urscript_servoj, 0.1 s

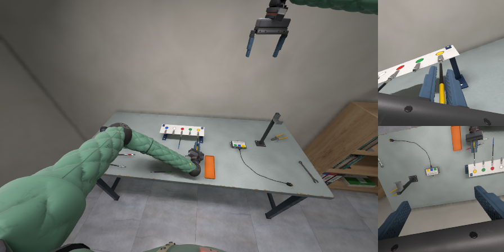R joints 124 47 -107 93 -67 97 -136, 800 -297 742, 0 0 -100, 0 100 0, 110. L joints 68 16 -127 90 -34 -90 -84, 785 -36 121, 99 -10 7, -5 -84 -55, 16. Torso joints 915. Camera 151 0 880, 74 3 -67, 4 -100 0
servoj([2.1669, 0.8154, -1.8653, 1.6184, -1.1726, 1.6991, -2.3719]) # right
rq_move(0) # right
servoj([1.1823, 0.2792, -2.2113, 1.5774, -0.5975, -1.5676, -1.4608]) # left
rq_move(217) # left
set_torso([0.915])

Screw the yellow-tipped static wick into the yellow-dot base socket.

servoj([2.1675, 0.8154, -1.8647, 1.6151, -1.1717, 1.7013, -2.3747]) # right
servoj([1.0885, 0.3207, -2.0722, 1.5695, -0.6807, -1.5450, -1.0301]) # left
set_torso([0.913])
